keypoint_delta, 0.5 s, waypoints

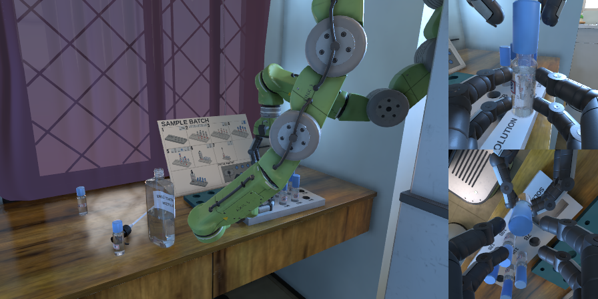R 138 278 883, 1 100 -1, -92 1 38, 34, tips 18 -26 147, 18 25 147, -18 24 146, -18 -25 146. L 126 357 859, 65 0 76, 76 0 -65, 20, tips 18 18 146, 18 -18 146, -18 -18 146, -18 18 146. Base. Camera 1206, 0 25 97, 100 -1 0

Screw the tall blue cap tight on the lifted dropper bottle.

R478500494495500564510500441t500500500i500501500m500500500r500501500 L499500500490500510512500491t500486495i500522491m500521491r500479491 B500500500
